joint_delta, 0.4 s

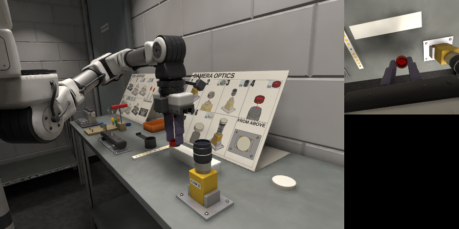R joints -48 106 71 133 66 92 88, 540 -128 109, 1 0 -100, 6 -100 0, 27. Torso joints 594. Base. Camera 249 -555 289, 55 81 -22, 82 -57 -6

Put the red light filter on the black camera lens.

R581593409380380561098473 B500500500
